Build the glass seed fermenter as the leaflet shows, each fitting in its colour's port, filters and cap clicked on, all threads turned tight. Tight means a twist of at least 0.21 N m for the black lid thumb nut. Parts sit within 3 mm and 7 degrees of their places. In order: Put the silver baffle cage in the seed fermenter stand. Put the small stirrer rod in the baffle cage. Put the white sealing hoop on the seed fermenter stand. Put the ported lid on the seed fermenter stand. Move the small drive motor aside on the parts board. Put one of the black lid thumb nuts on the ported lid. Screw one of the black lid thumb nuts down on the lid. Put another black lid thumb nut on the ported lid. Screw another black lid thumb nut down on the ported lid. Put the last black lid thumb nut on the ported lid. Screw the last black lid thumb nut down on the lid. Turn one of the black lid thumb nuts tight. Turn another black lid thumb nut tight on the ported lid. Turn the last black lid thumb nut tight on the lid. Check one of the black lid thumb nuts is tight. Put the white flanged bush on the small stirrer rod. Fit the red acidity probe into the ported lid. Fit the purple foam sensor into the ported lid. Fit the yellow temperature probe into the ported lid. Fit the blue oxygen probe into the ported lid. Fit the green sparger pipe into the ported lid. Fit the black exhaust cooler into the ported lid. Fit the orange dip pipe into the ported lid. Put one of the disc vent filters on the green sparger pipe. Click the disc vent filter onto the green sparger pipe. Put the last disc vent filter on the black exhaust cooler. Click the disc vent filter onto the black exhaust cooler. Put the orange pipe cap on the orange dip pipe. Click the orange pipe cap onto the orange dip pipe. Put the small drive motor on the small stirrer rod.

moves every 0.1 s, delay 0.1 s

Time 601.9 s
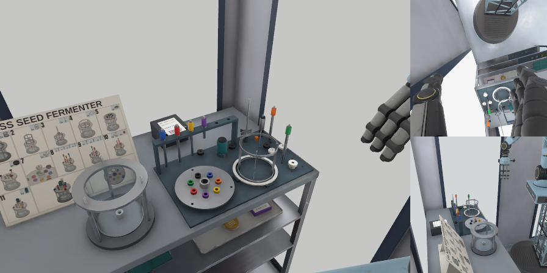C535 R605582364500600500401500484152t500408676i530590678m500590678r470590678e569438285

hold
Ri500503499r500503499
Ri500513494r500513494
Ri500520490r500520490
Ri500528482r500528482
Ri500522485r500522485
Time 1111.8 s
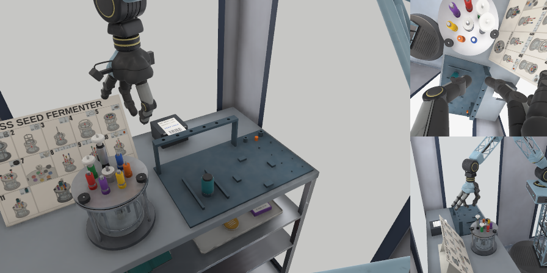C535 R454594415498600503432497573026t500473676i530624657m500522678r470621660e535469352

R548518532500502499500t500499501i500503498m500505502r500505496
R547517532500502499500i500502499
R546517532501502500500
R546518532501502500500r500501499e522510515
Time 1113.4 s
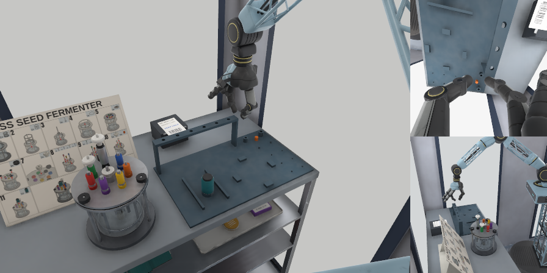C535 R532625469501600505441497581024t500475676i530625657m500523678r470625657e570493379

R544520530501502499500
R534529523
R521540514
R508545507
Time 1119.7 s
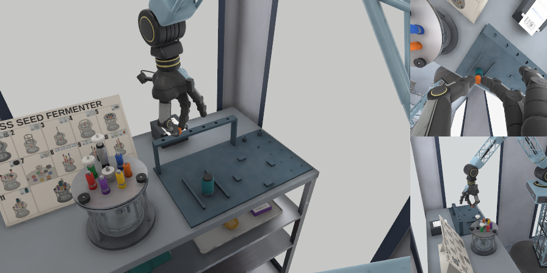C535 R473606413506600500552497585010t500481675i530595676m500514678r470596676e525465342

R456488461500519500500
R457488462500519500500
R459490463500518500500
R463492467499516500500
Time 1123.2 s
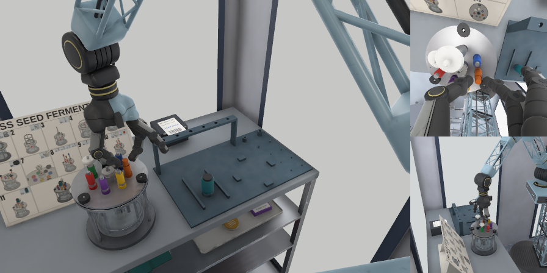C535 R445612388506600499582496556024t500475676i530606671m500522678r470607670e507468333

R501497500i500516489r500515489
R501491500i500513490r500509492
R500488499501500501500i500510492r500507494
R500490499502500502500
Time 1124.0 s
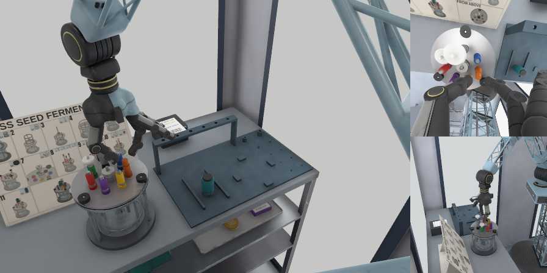C535 R445607388503600502583497556024t500475676i530622659m500523678r470625657e510464330

hold
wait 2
Rt500502500i500503497m500498500
Rt500505500m500495500
hold
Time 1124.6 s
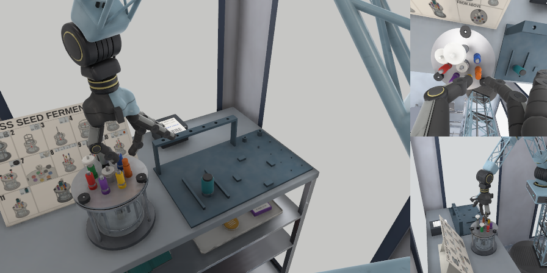C535 R445607388503600502583497556024t500475676i530622659m500522678r470625657e510464329

Rt500505500i500503497m500495500
Rt500505500m500495500
Rt500505500m500495500
Rt500505500m500495500
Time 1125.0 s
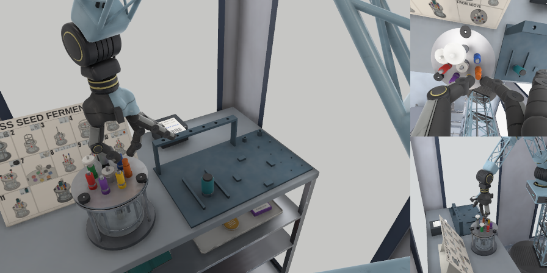C535 R445607388503600502583497556013t500481676i530621660m500517678r470625657e510464329

Rt500505500m500495500
Rt500505500m500495500
Rt500505500m500495500
R500500500t500505500m500496500
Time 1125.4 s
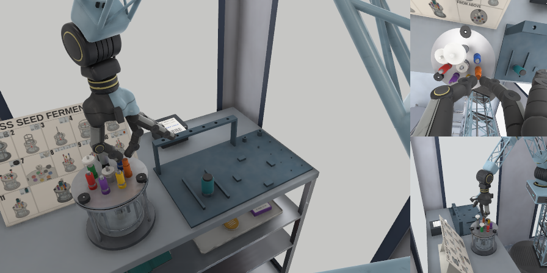C535 R445607388503600502583497556002t500486676i530621660m500511678r470625657e510464329

R500504500t500503499m500494498
R500507500t500514493i500501499m500477488r500497502
R500509500t500510495i500492506m500483492r500491508
R500509500t500508497i500490508m500486494
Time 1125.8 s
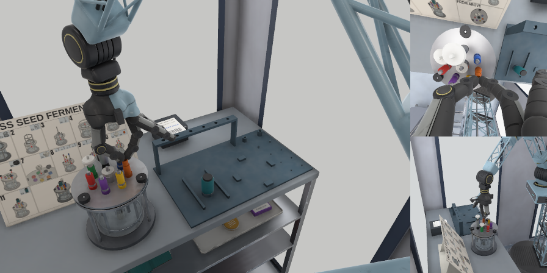C535 R445609388503600502583497556000t500489676i530621661m500508678r470624658e510465330

R500511499t500508497i500496503m500485494r500492506
R499512499i500503498m500484493r500497502
R499512499t500509496i500506496m500483492r500501499
R499513499t500510496m500482492r500505496
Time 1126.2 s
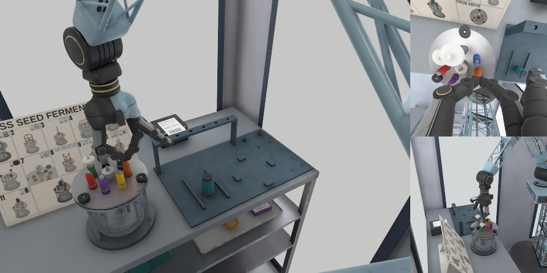C535 R445609388503600502583497556000t500490675i530612668m500508677r470611668e509465330

Ri500504497m500480492r500506495
Rt500511496m500479491
Rt500511495i500500499m500478490r500505496
Rt500512495m500477490
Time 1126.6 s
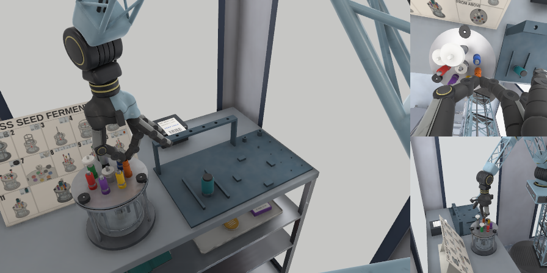C535 R445609388503600502583497556000t500491674i530617664m500509677r470612668e509465330

Rt500513495m500476489
R499513499t500514494i500495504m500475488
R499514499m500473487r500504497
hold
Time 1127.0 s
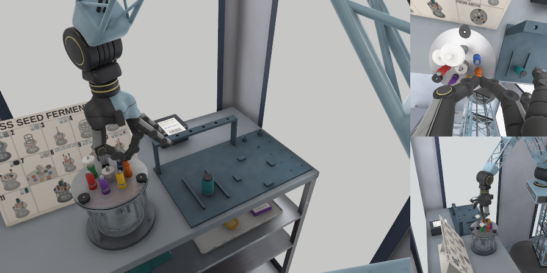C535 R445609388503600502583497556000t500491674i530614665m500509677r470612667e509465330

R499515499t500516493m500471486r500503498
hold
Rt500517492m500469484r500501499
hold
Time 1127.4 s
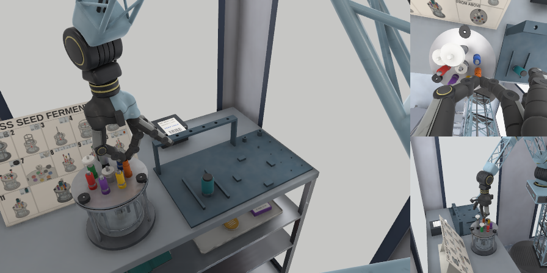C535 R445609388503600502583497556000t500491674i530610668m500509677r470615665e509465330

Rt500518491m500467483
R499514499r500499500
R499510499t500510495i500504497m500478489r500502498
R499505499t500496499i500510492m500497497r500507494
R499500499t500485502i500511491m500512501r500511491
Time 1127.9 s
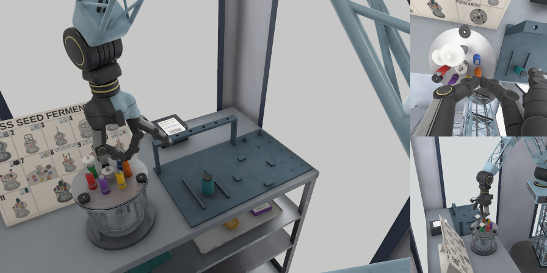C535 R445609388503600502583496556000t500492674i530611668m500509677r470614666e509465330

R500496499t500485502i500511491m500514501e504498501
R500495500t500485503m500512502e504497501
Rt500492501e503498501
Rt500497500
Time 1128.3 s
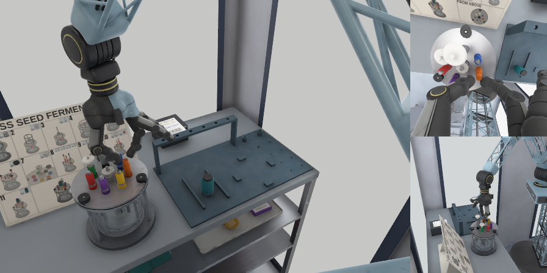C535 R445608388503600502583497556020t500477676i530624658m500521678r470624657e510464330

R501501500
R501505500
R501510500
R500511500
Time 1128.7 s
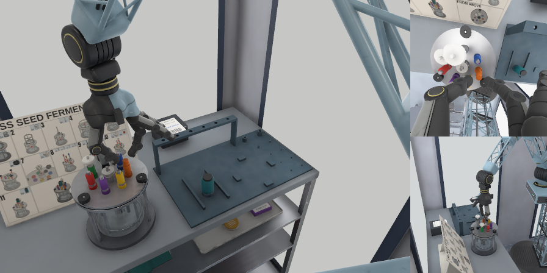C535 R445609388503600502583497556022t500476676i530624657m500521678r470624657e510465331

R500508500
R500504500
R501503500
R500502500
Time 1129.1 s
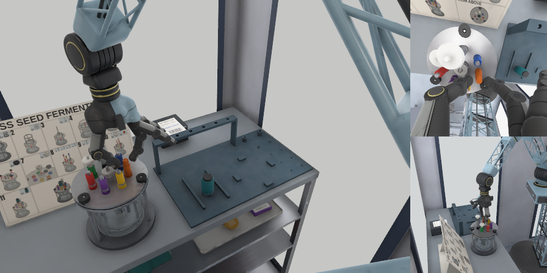C535 R445612388503600502583497556022t500476676i530624657m500521678r470624657e509466332

hold
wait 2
Rt500503500m500496500
Rt500504500m500495500
Rm500495500
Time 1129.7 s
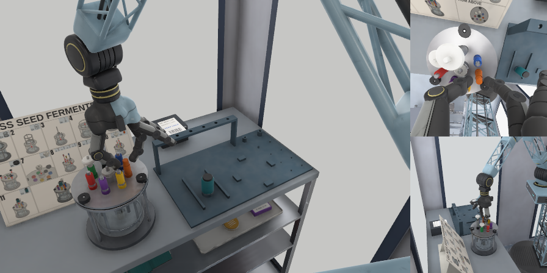C535 R445612388503600502583497556020t500477676i530624657m500520678r470624657e509466332

Rt500504500m500495500
Rt500504500m500495500
Rt500504501m500495500
Rt500501500m500497499
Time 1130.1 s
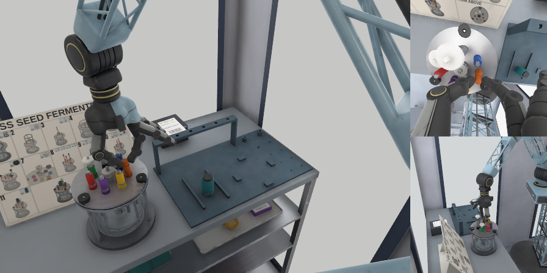C535 R445612388503600502583497556013t500480676i530624657m500516679r470624657e509466332

Rt500503498i500497503m500492496r500497503
Rt500506497i500493506m500488494r500493506
Rm500488495
R501498500t500508497i500492506r500492506
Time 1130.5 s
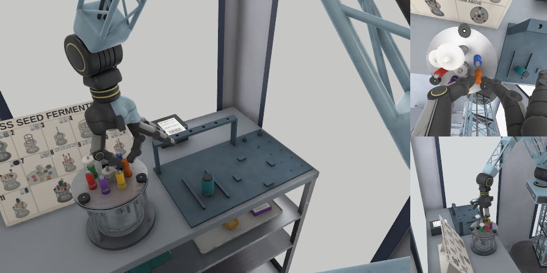C535 R445612388503600502583497556010t500481676i530621661m500514678r470621660e509466332

R501495500i500492506r500492506
R500494500i500492506r500492506
R500496500i500492505r500492505
Ri500492505r500492505
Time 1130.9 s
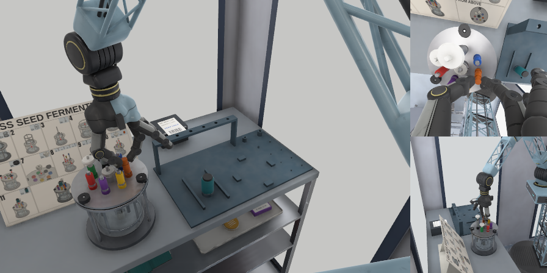C535 R445611388503600502583497556010t500481675i530612668m500514678r470612667e509466331

Ri500493505r500492505
Ri500492505r500492505
Ri500495503r500492505
Ri500501499r500494503
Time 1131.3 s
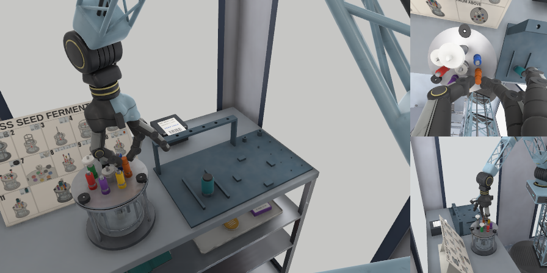C535 R445611388503600502583497556010t500481675i530603673m500514678r470602673e509466331

Ri500501499
Ri500499500
Rr500498500
R500500500i500497501r500498501
R500502500i500496502r500498501
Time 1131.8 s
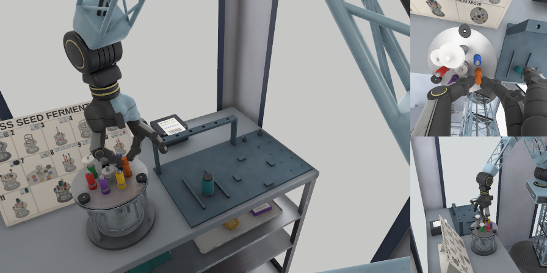C535 R445611388503600502583497556010t500481675i530600674m500514678r470596676e509466331

R500504500
R500505500i500496502
hold
hold
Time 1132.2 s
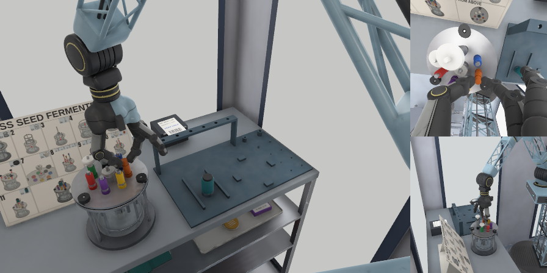C535 R445612388503600502583497556010t500481675i530597676m500514678r470595676e509466332

R501500500
hold
hold
hold
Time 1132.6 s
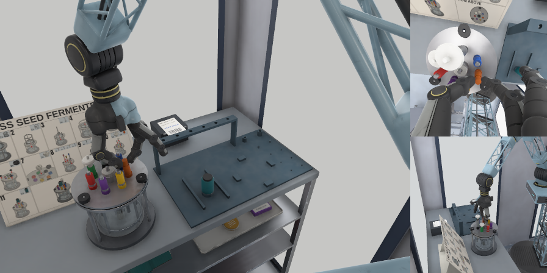C535 R445613388503600502583497556010t500481675i530596676m500514678r470595676e509466332

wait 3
Rt500505498i500499500m500492497
Rt500502499i500499500m500498499
Rt500499500i500501500m500501500
Ri500501500
Rt500499500
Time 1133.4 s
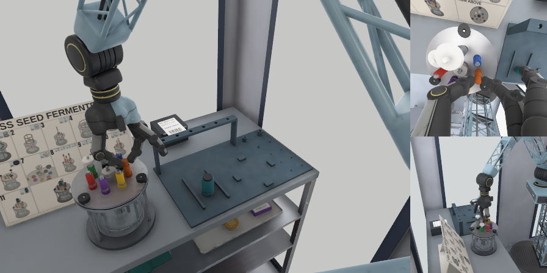C535 R445613388503600502583497556013t500480675i530596676m500516678r470595676e509466332

Rt500499500m500501500
Rt500496500m500503500
Rt500494500i500511494m500507500r500511494
Rt500495500i500517490r500517491
Rt500498500i500517490m500504500r500523486
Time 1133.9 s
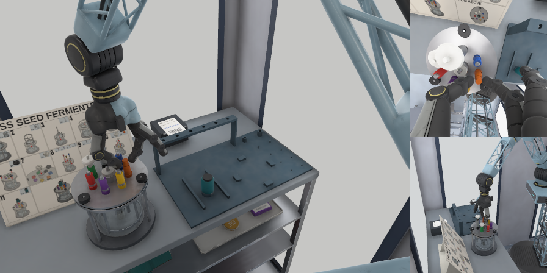C535 R445613388503600502583497556021t500476676i530600674m500520678r470599674e509466332

Ri500516489
Ri500513490r500510492
Ri500510492r500507494
Ri500507494r500506495
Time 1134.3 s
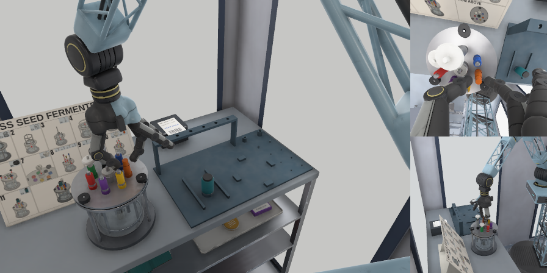C535 R445613388503600502583497556024t500475676i530619661m500523678r470619662e509466332

hold
R500496500t500498500m500503500r500502498
R500482500t500495500m500506500
R503469501t500491500m500509500r500501499
